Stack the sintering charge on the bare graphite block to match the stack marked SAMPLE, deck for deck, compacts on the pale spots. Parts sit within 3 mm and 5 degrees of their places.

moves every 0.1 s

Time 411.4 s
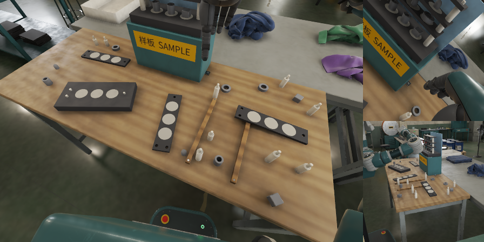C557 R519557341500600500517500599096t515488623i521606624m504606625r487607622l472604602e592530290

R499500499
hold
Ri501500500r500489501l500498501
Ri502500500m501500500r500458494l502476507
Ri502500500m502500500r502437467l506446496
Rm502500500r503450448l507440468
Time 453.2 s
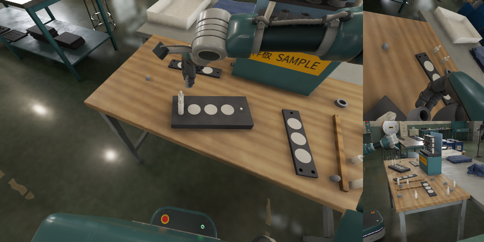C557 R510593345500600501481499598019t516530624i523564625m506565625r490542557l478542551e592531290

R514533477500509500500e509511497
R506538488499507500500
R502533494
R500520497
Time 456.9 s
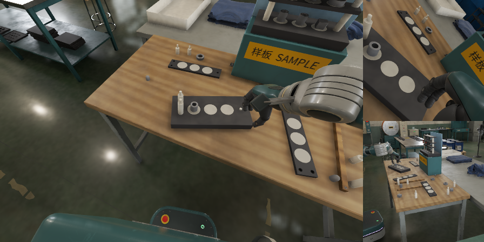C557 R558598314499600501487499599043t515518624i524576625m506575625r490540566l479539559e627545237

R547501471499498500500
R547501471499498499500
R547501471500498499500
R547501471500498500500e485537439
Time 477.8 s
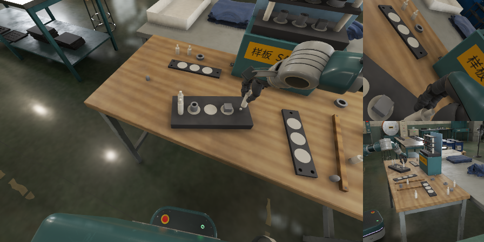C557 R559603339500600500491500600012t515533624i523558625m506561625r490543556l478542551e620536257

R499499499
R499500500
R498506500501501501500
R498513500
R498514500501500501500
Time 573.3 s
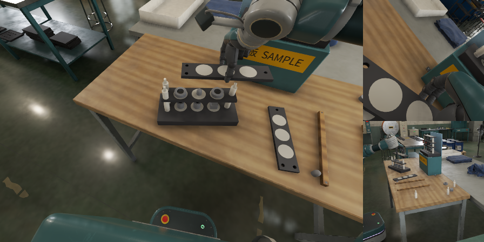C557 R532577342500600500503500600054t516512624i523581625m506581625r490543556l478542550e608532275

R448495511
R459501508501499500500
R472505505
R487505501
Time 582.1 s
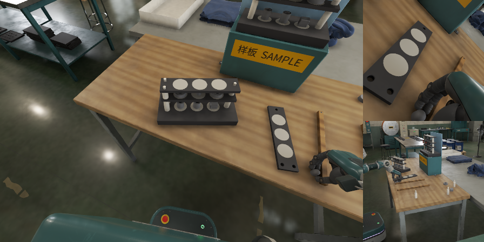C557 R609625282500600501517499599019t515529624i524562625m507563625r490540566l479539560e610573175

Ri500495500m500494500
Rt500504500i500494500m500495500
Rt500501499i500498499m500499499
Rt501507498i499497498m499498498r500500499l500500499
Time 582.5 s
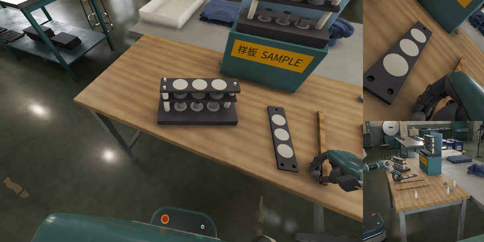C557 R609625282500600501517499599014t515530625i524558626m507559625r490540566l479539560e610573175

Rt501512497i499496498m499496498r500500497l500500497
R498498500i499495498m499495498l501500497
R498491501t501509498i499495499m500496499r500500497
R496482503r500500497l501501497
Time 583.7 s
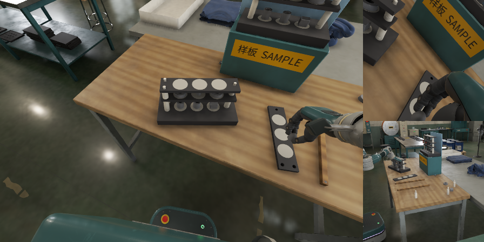C557 R582601303500600500507500600012t515532624i524558626m506559625r490541557l479541552e627561207

R460481533500496500500r499501499l500501499
R460480533500496500500
R459480532500495500500e495468560
R459480532501495500500t500509497r500502499
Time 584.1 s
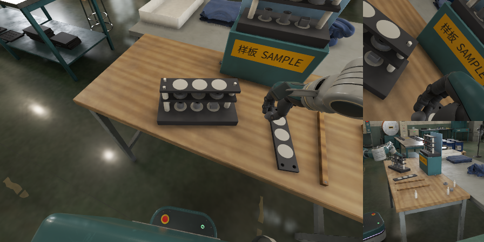C557 R567594315500600499502501600012t515532624i524558626m506559625r490541556l478542551e628548233

R460480532501496500500
R459482532500496500500
R459482533500496500500e478476549
R459482533501495500500e475478545
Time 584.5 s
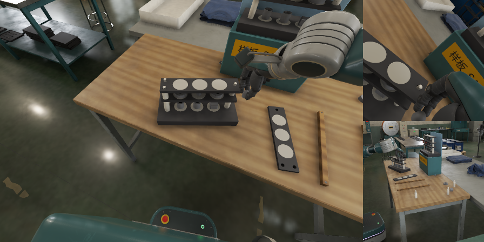C557 R550587329500600499495501600012t514532624i524558626m506559625r490543556l478542551e620536256

R460484532501496500500e473481542
R462488529501497500500e473486538
R470496523t502509498i499494498m500495498
R479502515
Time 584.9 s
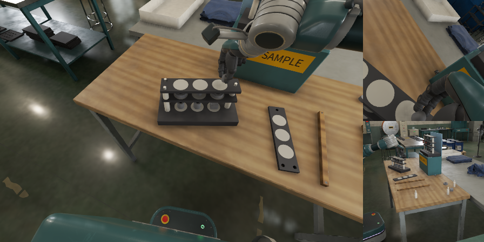C557 R534583341500600499491501600012t515532624i524558626m506559625r490543556l478542551e610530272

R490503507t502510497
hold
Rt501508498i499495499m500496499
Ri499495498
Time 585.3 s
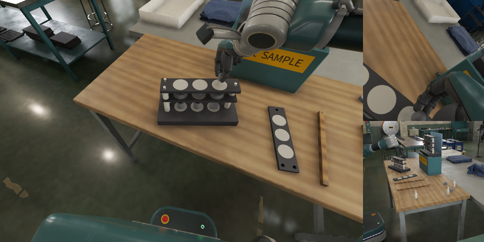C557 R533583343500600500491500600012t515532624i524558626m507559626r490543556l478542551e607530275

hold
hold
hold
R498500498
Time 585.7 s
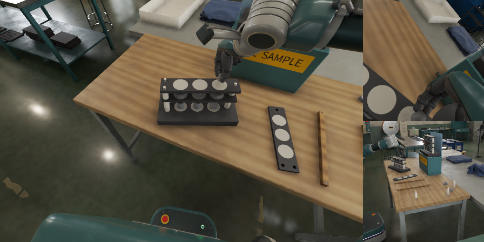C557 R533583343500600500491500600012t515531624i524558625m507559626r490543556l478542551e608530275

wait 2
R499499499
hold
R500503500
R501510501
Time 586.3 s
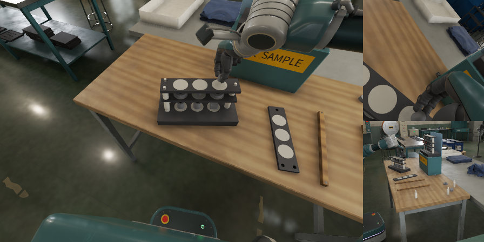C557 R533584342500600500491500600012t515531624i524558625m507559626r490543556l478542551e608530275

R501515501
R500513500
R499508499
R499503499
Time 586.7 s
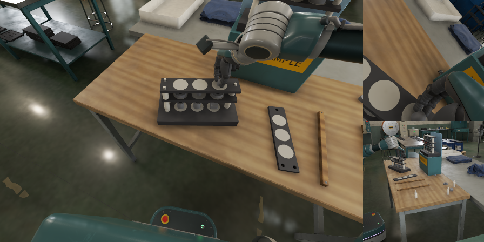C557 R533589343499600500491500600012t515531624i524558625m507559626r490543556l478542551e608533275

R499501499
hold
Rt502511497m499496498
R499501499t501505499i499498499m500498499
R499502499t500499500i500500501m501500500
Ri500501500m500501500
R499501499t500498500i500502500m500502500
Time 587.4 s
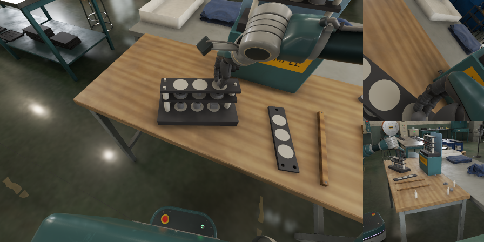C557 R533589343499600500491500600014t515530624i524559626m507559625r490543556l478542551e608533275

Rt500498500i500502499m500503500
R499498499t500497500i500503500m500503500
R499493499t500493500i500510500m500510500r500499504l501498502
R499484499i500510500l501497503
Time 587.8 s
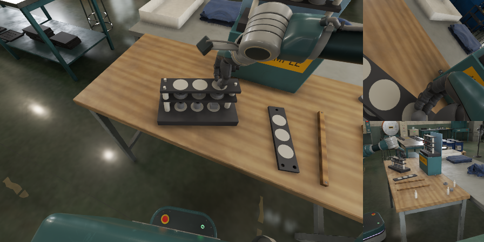C557 R533588343500600500491500600023t515526624i524563625m507565625r490542557l478541552e608533275

R504478497t500497500r500498507l500498505e503490491
R515475492
R529481485r500501503l500499503
R541492479500501500500m499500500r500500502l501500502
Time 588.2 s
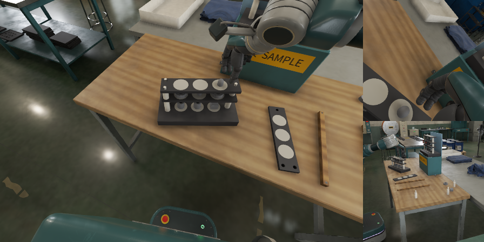C557 R540580340500600500491500600033t515523624i524571625m507571625r490541563l478539557e613530268

R547501476499502500500r500500502l501500502
R549505475499504500500e526518453
R548506476500505500500r500499501l500500501e522517451
R547506476500505500500r500499501l500500501
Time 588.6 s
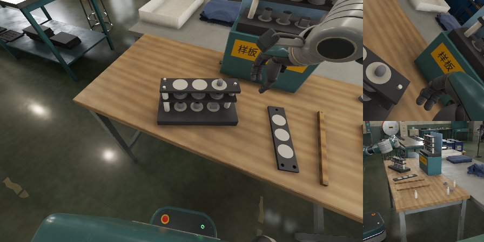C557 R561581331499600500496500600033t515523624i524571625m506571625r490541565l479539559e623537249

R548506476499505499500
R549506476499505499500
R548506476500505500500
R548506476500505500500
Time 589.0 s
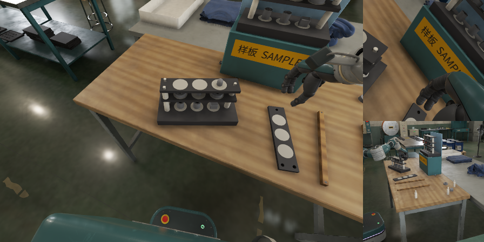C557 R582584321499600500504500600033t515523624i524571625m506571625r490540566l479539559e628548229

R548506476500505500500
R548506476499506499500
R548506476499506499500
R548505476500505500500
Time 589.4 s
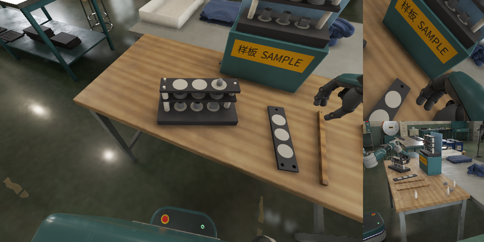C557 R603586312500600500512500599033t515523624i524571625m506571625r490540566l479539559e628558211

R548506476500505500500e492521466
R549505476500506499500e491521472
R548506477500506499500
R548506477500505500500
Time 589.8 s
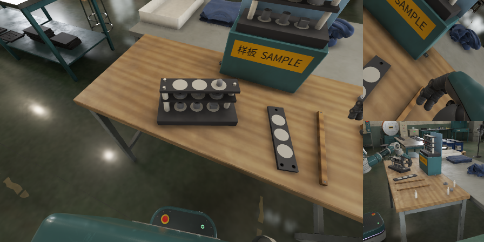C557 R621589303500600500519500598033t515523624i524571625m506571625r490540566l479539559e624566199

R549506476499505500500
R549505476500505500500e493511485
R548505477500505499500e494511488
R549505477500506499500e496507493
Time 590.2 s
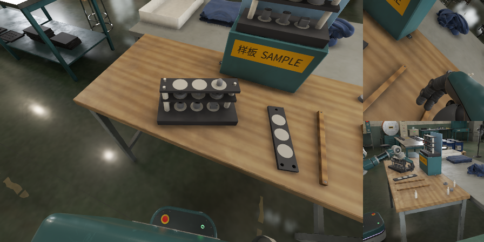C557 R645591293500600500527500596033t515523624i524571625m506571625r490540566l479539559e621570193

R549505477500506499500e497502494
R549506477500505500500e498501496
R548506476500505500500e501501502
R549505477500506499500e502500504
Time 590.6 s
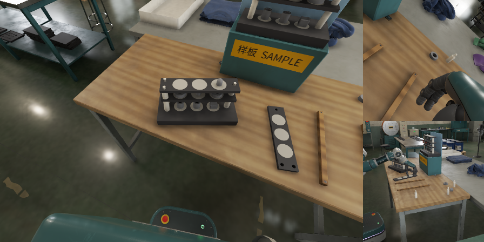C557 R666594283499600500534500594033t515523624i524571625m506571625r490540566l479539559e620571191

R548506477499505499500e503497506
R548506477499504499500e505495510
R547507477500503499500
R546509478500503499500
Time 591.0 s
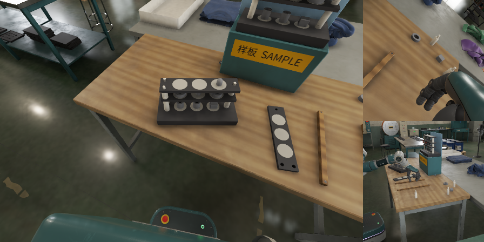C557 R687597273499600500540500592033t515523624i524571625m506571625r490540566l479539559e622569195

R537512482
R524515488
R512512494
R504506498
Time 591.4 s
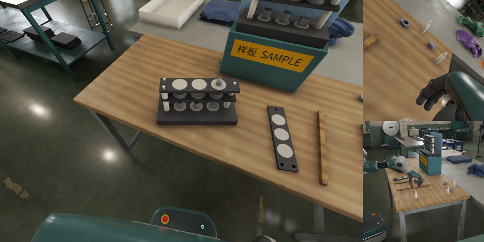C557 R699602268500600500542501591033t515523624i524571625m506571625r490540566l479539559e624567199

hold
hold
R498499499
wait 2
R497499500
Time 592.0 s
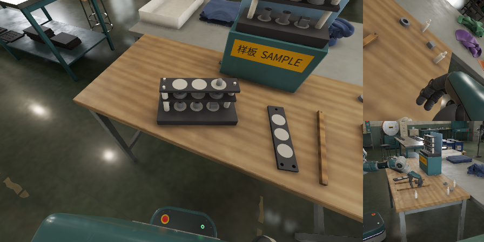C557 R699603268500600499542500591033t515523624i524571625m506571625r490540566l479539559e624567199

hold
hold
hold
R499509498
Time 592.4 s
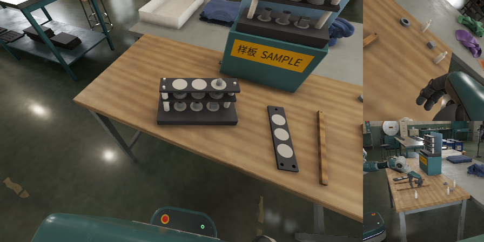C557 R699603268500600500542500591033t515523624i524571625m506571625r490540566l479539559e624567199

R499521497501500500500
R499530497
R499531499
R498526499
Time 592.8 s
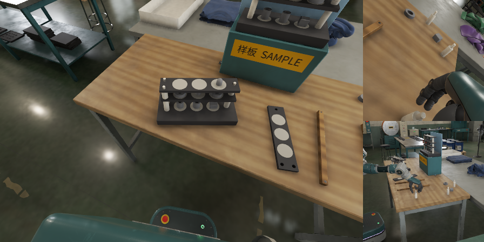C557 R700615267500600500542500591033t515523624i524571625m506571625r490540566l479539559e623568198

R498519500
R498510500
hold
hold
hold
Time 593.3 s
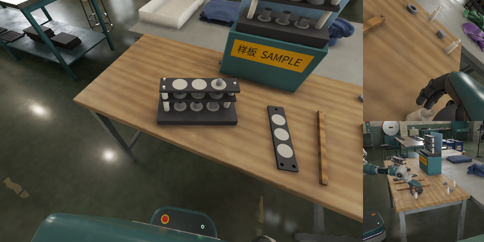C557 R700619267500600500542500591033t515523624i524571625m506571625r490540566l479539559e623568198

hold
Rt500503500i500498500m500497500
Rt500505500i500496500m500495500
Rt500505500i500496500m500495500
Rt500505500i500496500m500495500
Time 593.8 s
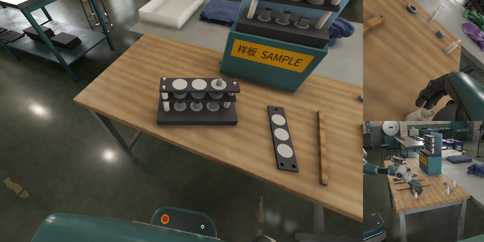C557 R700619267500600500542500591024t515528624i524567625m506566625r490540566l479539559e623568198

Rt500504500i500496500m500495500
Rt500504500i500496500m500495500
Rt500504500i500496500m500495500
Rt500502500i500496500m500495500
